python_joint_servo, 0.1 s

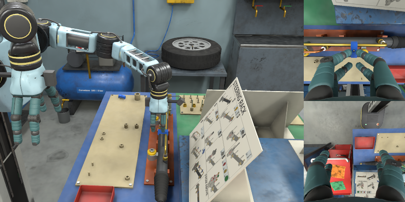R joints 30 120 -4 123 -52 97 116, 308 -363 411, 0 0 -100, 0 100 0, 112, tips 19 -66 131, 19 66 131, -19 66 131, -19 -66 131. L joints 81 5 -88 54 -98 86 -40, 562 17 154, 0 0 -100, 1 -100 0, 8, tips 19 11 131, 19 -13 131, -19 -12 131, -19 12 131. Torso joints 865. Base. Camera 594 -893 757, -5 88 -47, 100 6 0
right.servo_j([0.520, 2.100, -0.078, 2.152, -0.913, 1.695, 2.031])
right.gripper.move(0.112)
right.move_thumb(0.019, -0.066, 0.131)
right.move_index(0.019, 0.066, 0.131)
right.move_middle(-0.019, 0.066, 0.131)
right.move_ring(-0.019, -0.066, 0.131)
left.servo_j([1.412, 0.085, -1.536, 0.949, -1.711, 1.495, -0.698])
left.gripper.move(0.008)
left.move_thumb(0.019, 0.011, 0.131)
left.move_index(0.019, -0.013, 0.131)
left.move_middle(-0.019, -0.012, 0.131)
left.move_ring(-0.019, 0.012, 0.131)
torso.move(0.865)
base.move(0.000, 0.000, 0.000)

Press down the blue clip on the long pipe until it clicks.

right.servo_j([0.517, 2.100, -0.076, 2.151, -0.913, 1.694, 2.032])
left.servo_j([1.395, 0.080, -1.544, 0.934, -1.720, 1.476, -0.705])
left.gripper.move(0.000)
left.move_thumb(0.019, 0.006, 0.131)
left.move_index(0.019, -0.009, 0.131)
left.move_middle(-0.019, -0.008, 0.131)
left.move_ring(-0.019, 0.007, 0.131)
